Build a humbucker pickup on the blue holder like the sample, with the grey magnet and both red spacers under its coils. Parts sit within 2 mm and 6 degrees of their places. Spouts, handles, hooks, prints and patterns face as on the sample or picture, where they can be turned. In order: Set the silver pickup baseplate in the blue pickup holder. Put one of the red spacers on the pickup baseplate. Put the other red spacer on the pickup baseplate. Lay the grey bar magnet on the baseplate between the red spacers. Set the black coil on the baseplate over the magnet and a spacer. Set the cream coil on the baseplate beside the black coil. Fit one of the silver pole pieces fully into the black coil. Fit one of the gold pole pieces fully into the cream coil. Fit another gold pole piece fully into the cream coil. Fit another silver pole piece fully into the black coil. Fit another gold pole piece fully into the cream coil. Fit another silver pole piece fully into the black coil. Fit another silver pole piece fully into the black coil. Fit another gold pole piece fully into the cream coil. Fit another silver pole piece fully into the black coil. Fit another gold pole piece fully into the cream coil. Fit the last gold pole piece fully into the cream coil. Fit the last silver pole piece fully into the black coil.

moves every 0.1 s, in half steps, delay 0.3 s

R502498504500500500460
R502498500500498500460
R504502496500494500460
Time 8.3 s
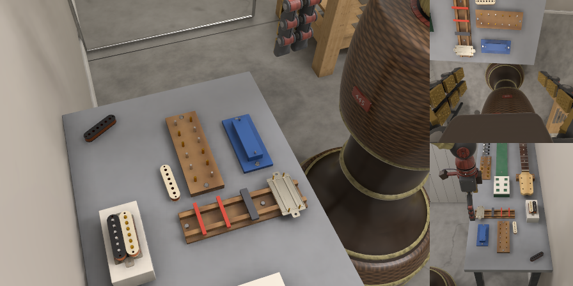C553 R518597378500600500460500592132e599475420

R505508488500488500500
R507514482500480500460
R510518473498472500460
R512524467498468500460
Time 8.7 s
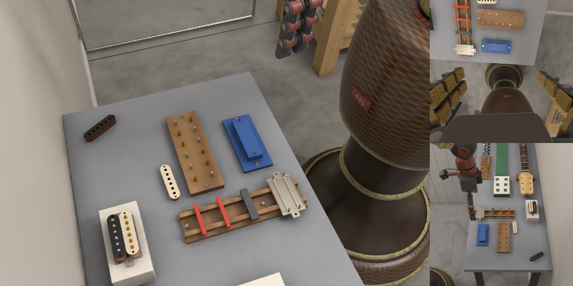C553 R518598377500600500457500590129e598475419

R514528463500464500460
R514530463500462500460
R513532461498462500460
R514532463498462500466
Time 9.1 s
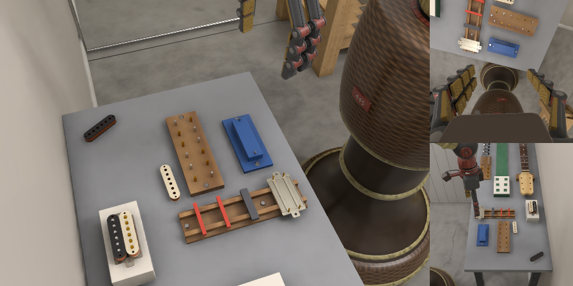C553 R520603371500600500440500580095e596476417

R514532465498462500500
R514534465498462500500
R514536467498462500500
R514536467500462500500
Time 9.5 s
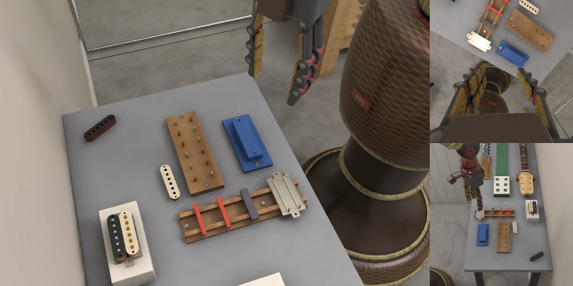C553 R523610362500600500420500559058e592478412

R512536469500462500500
R510538469498460500500
R510542471498462500500
R510542473498462500500
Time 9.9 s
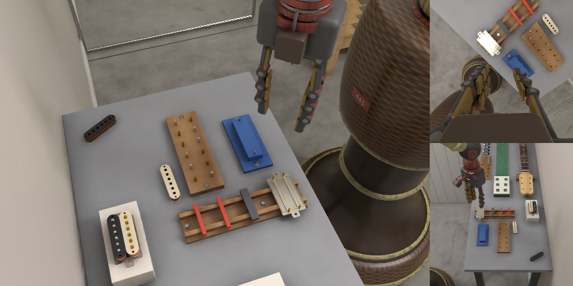C553 R525618354500600501406500535047e588481406

R511542477498462500500
R509544479498462500500
R507544484500464500500
R505542488500466500500
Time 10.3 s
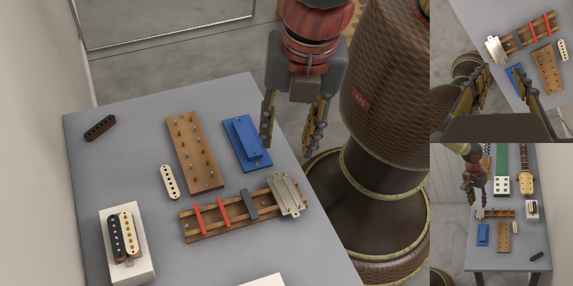C553 R527628348500600500400500507047e584485399

R506536494498470500500
R504530498498476500500
R502520502498482500500
R502512502498488500500
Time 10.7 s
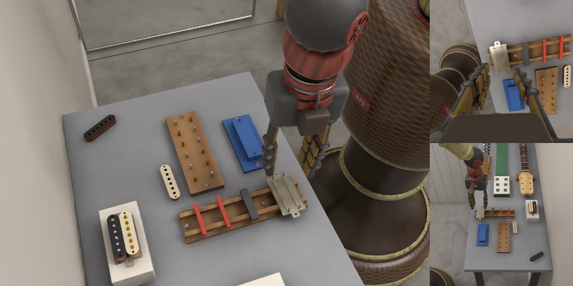C553 R529638344500600501402500480047e580490393

R500504502
R502500504500498500500
hold
hold
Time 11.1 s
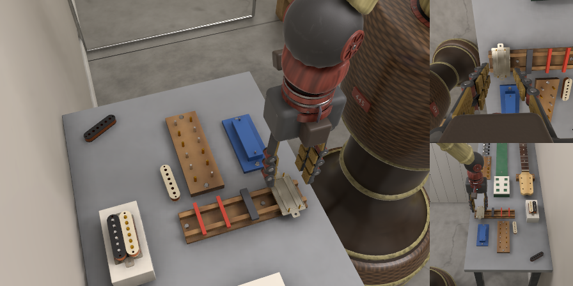C553 R529642343500600500405500469047e577492391

hold
R500498502
hold
R502502498
R504506494
R503516492
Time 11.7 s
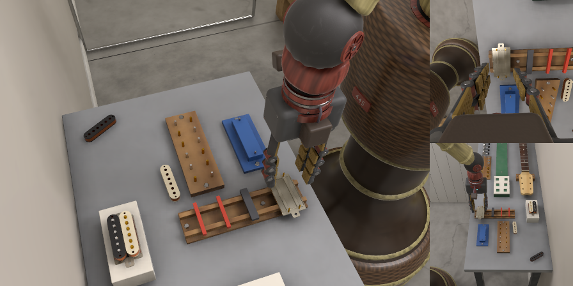C553 R529643343500600500405500468047e577493390

R503524492
R502526496
R502522500
R502518504
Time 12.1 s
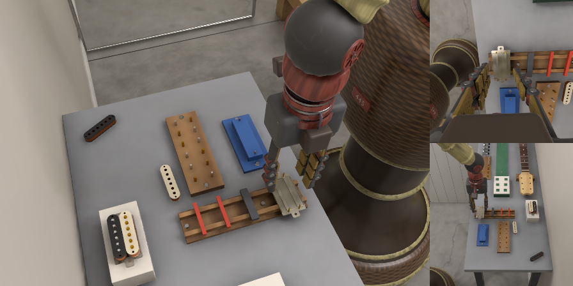C553 R529645342500600500405500469047e576494389

R500512504
R500508502
hold
R502500502
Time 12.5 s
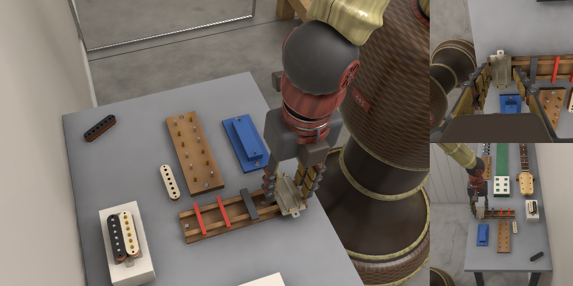C553 R529651341500600500405500469047e574497386

hold
hold
R500498504500502500489
hold
hold
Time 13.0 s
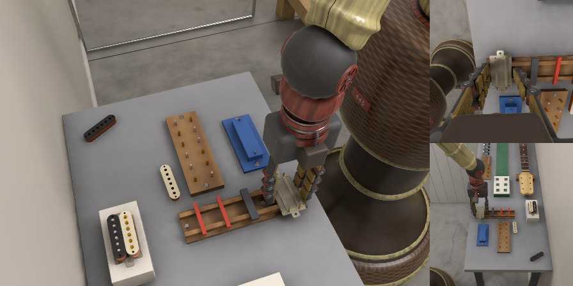C553 R529652341500600500405500469047e573498385

hold
hold
hold
R496498500
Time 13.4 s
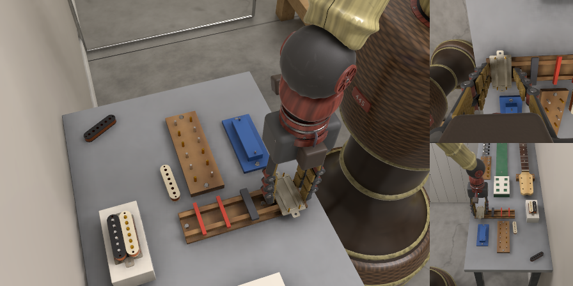C553 R529652341501600500405501469046e573498385

hold
R496498500500500502494
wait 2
R498486500
R498474504
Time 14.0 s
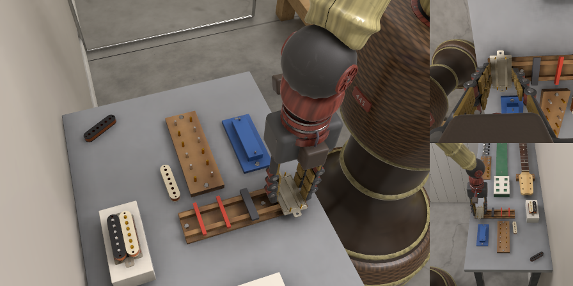C553 R530652341501600500405501469041e573498385

R493460520
R485452541
R470460568
R458476587
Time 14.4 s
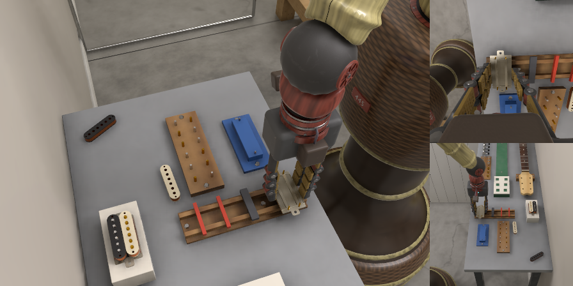C553 R529649341500600500405501469040e574497386

R456494593500500500500
R458502589
R469510572
R477514554
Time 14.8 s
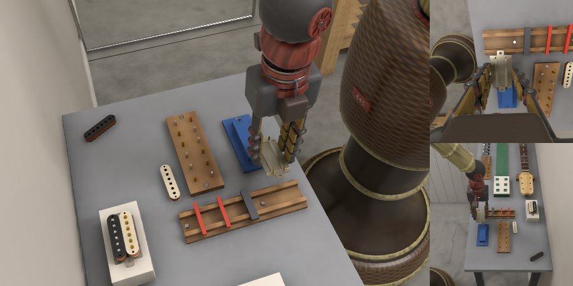C553 R522643356501600499405500469040e575492395

R488518531
R495516514
R498510506
hold
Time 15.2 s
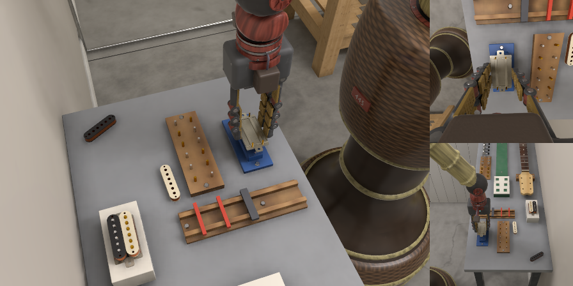C553 R515645370501600499405500469040e570492402

hold
hold
hold
hold
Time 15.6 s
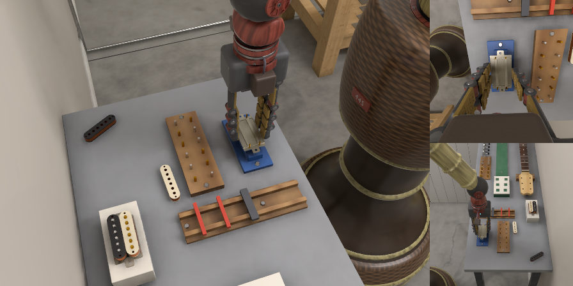C553 R515648370500600500405500469040e568494402

R502494504
hold
hold
hold
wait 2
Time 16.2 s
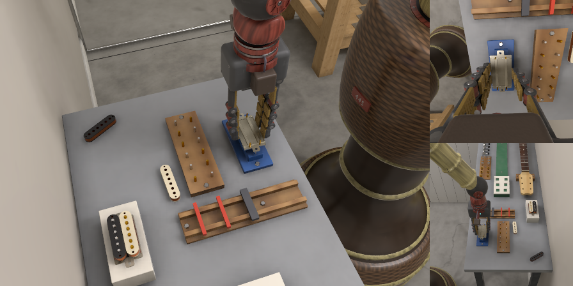C553 R515647371500600500405500469040e569494402

R500500502
R500502502
R500504502
R500504502
R500504504
R500504504
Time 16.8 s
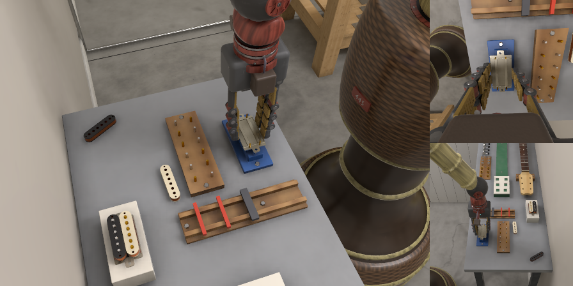C553 R515648371500600500405500469040e568494402

R502504502
R502502502
hold
hold
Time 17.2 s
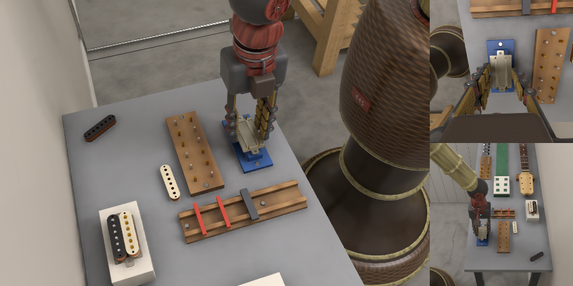C553 R514650371500600500405500469040e567495401

hold
R502496502500500500510
R502496502500500500507
hold
hold
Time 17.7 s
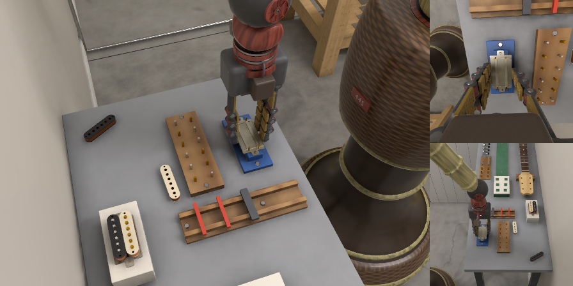C553 R514650371500600500405500469040e567495401

hold
R500496504
hold
R500496502
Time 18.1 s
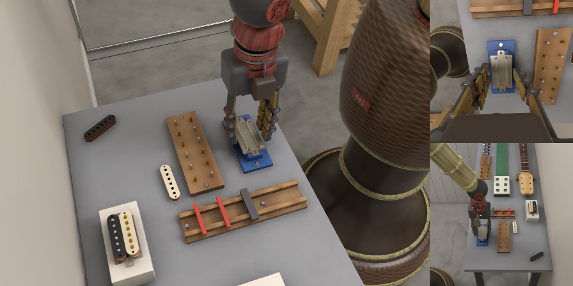C553 R515650370500600500405500469048e567495401

hold
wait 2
R502486504
R500474500
R491460487
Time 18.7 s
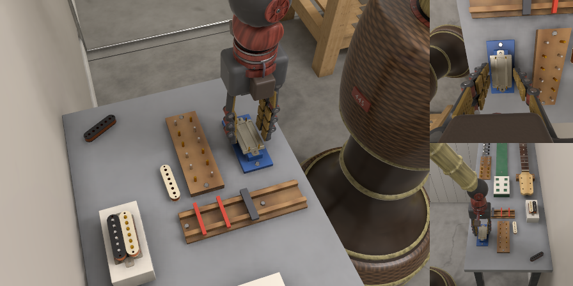C553 R515650370500600500405500469048e567495401

R482456467
R466464436
R454480413
R449492401
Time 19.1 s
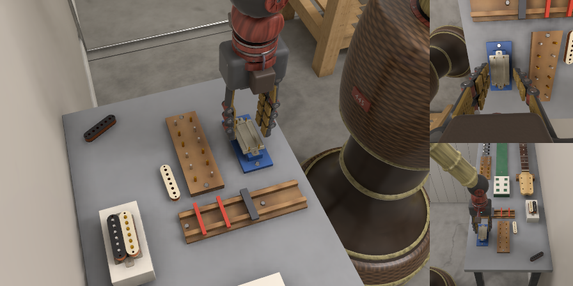C553 R513644368500600500405500469048e569493402

R447498401
R452502407
R456506417
R466516434
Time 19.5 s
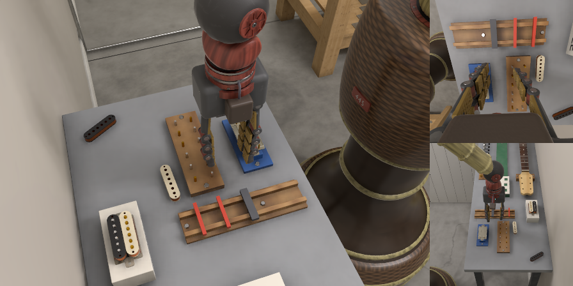C553 R504641349501600501405501469048e566497394

R475522454
R486524475
R495518490
R500508500
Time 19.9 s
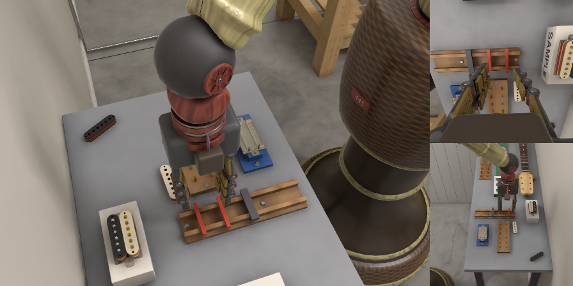C553 R495644332501600501405501469048e559506383

hold
hold
R500498504500500500487
R500498502
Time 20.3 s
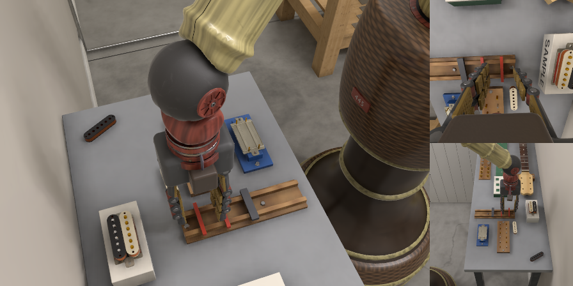C553 R494648330500600500405500469048e556510380

hold
hold
R502496504
hold
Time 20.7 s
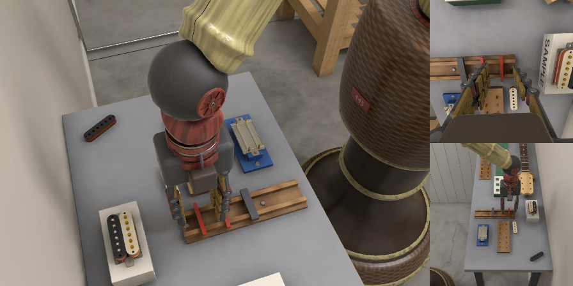C553 R494648330500600500405501469048e556510380

hold
hold
R500498502
R500502502
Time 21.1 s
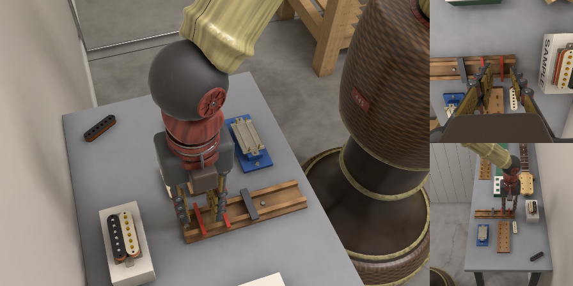C553 R494648330500600500405500469035e556510380

R500508502
R502512502
R502514502
R502512502
R502506502
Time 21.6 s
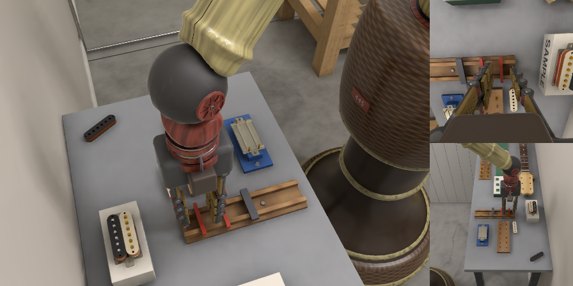C553 R494649330500600500405500469035e556511380

R502502502
hold
hold
R502498504500500502466
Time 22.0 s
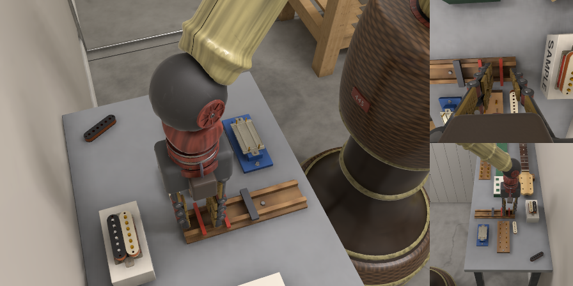C553 R494652330501600500405501469035e555512379

R502496504
R502494504
hold
hold
R500496502
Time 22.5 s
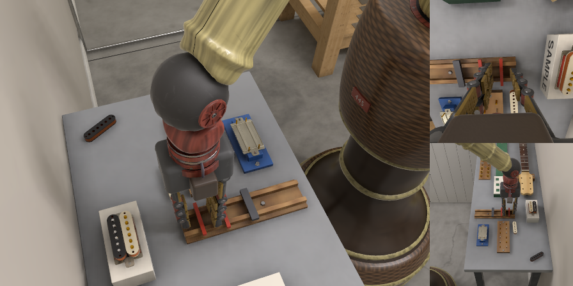C553 R494652330500600500405500469034e555512379

hold
hold
hold
R502486502
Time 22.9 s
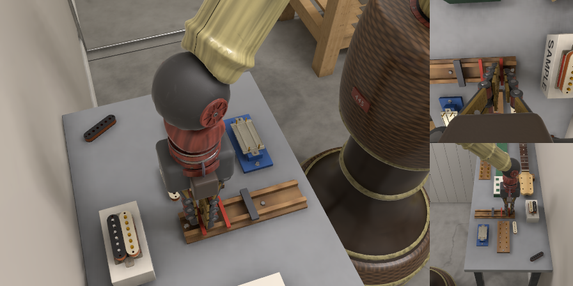C553 R494651330500600500405500469006e555512379

R502474506
R507458518
R516452537
R528456564
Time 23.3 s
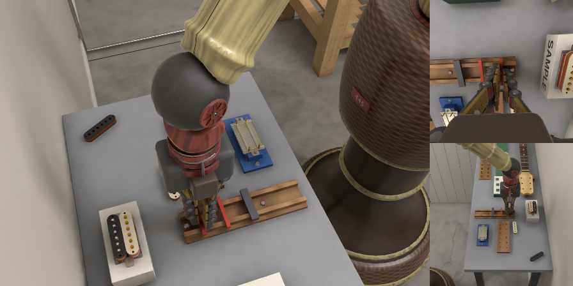C553 R494651330500600500405500469005e555511379

R540470588
R545482601
R545492603
R542500595
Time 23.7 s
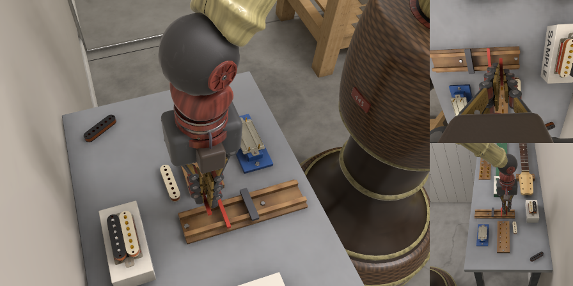C553 R497643337499600500405499469005e560504386

R538506586
R531512570
R525518552
R514518531
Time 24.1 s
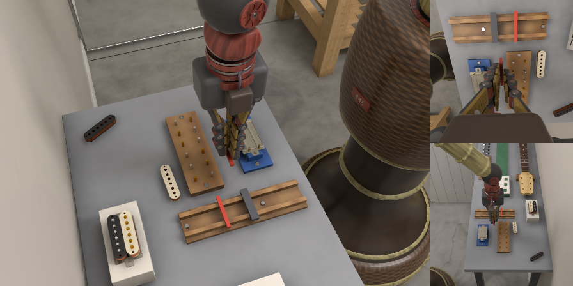C553 R506641358499600499405499469005e567495397

R507516516500500500500
R502508506
hold
hold
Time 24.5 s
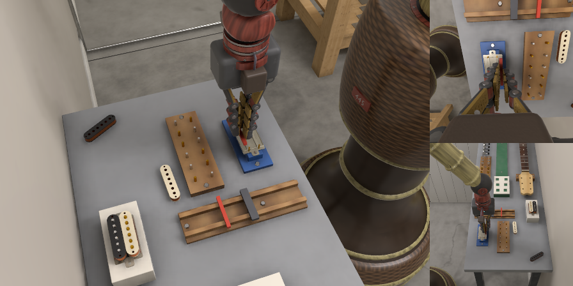C553 R511645369500600500405500469005e568494402

hold
R500498502
R500502502498500498500
R502506502496500498500
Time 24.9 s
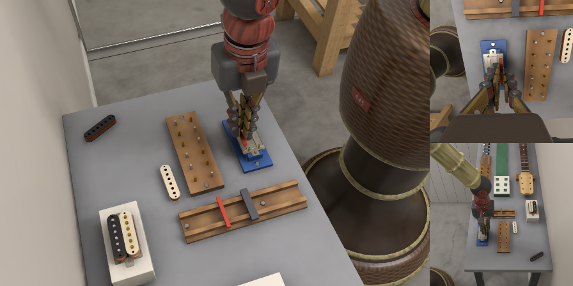C553 R511646369500600500405500469005e568494402

R502508504496500498500
R502506504
R502502502
R502500502
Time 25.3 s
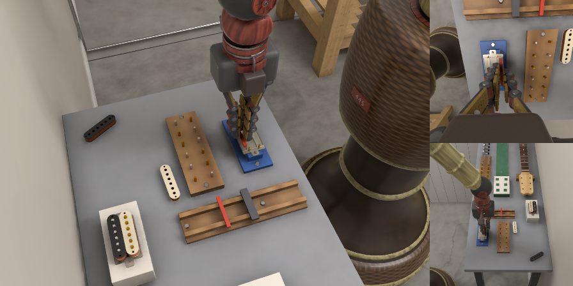C553 R511647369500600499405500469005e567495402

R500500502
R500500502
R500500504
R500500504
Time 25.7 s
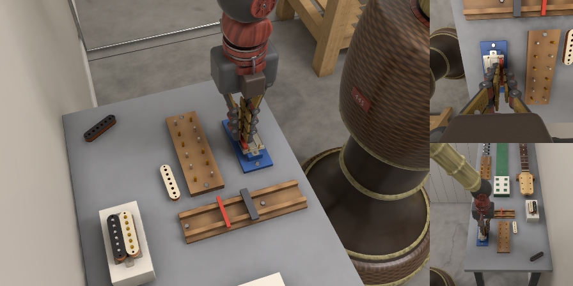C553 R511649369501600498405500469005e566496402

R500500504502500502500
R500500502504500502500
hold
hold
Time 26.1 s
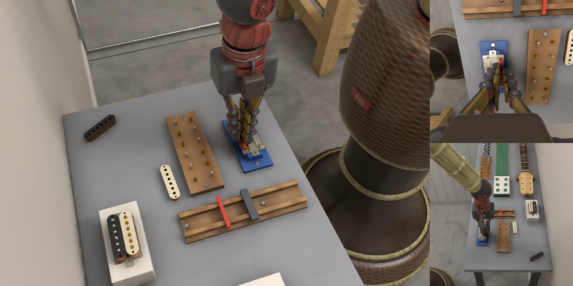C553 R511649369501600498405500469005e566496401

hold
R502496502500500500510
R502496502500500500507
hold
hold
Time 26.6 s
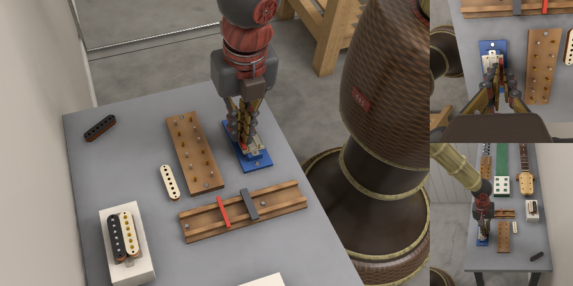C553 R511650369500600500405500469005e566496401

hold
hold
hold
hold
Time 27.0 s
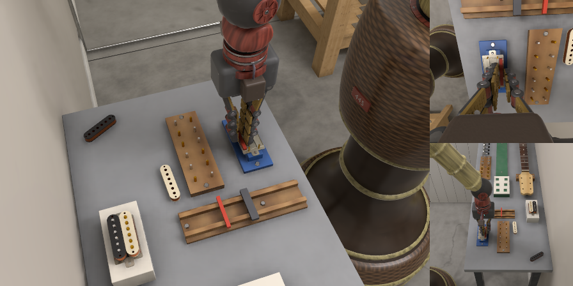C553 R511649369500600500405500469013e566496400

R500486502
R500476500
R497466488
R496464472
R488470445
R483482421
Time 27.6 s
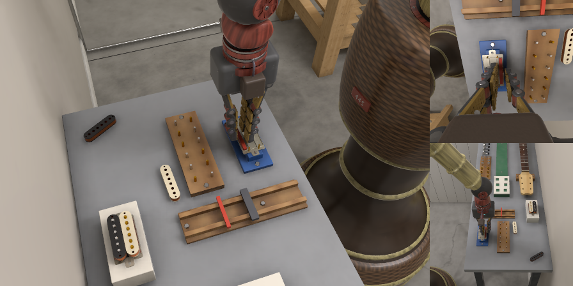C553 R511647369500600500405500469013e567495401

R480492407
R480498405
R482502415
R485506427
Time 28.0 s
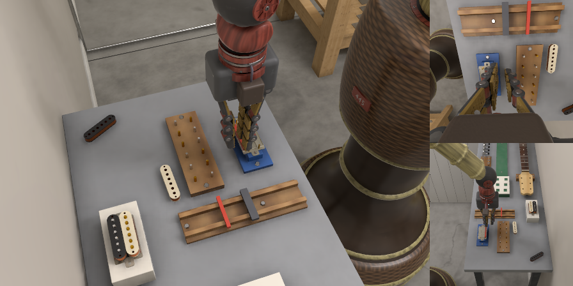C553 R509642358500600500405500469013e568495397

R488514445
R491520460
R495520480
R500514494
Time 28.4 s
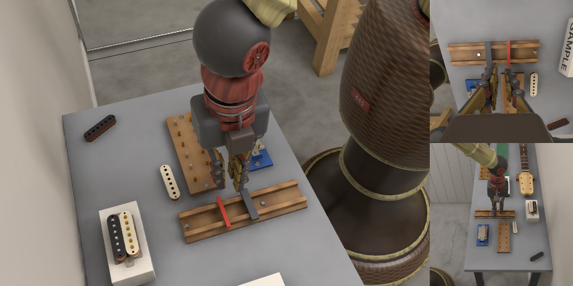C553 R505643339500600501405501469013e564501387

R502504500
R502500502
hold
hold
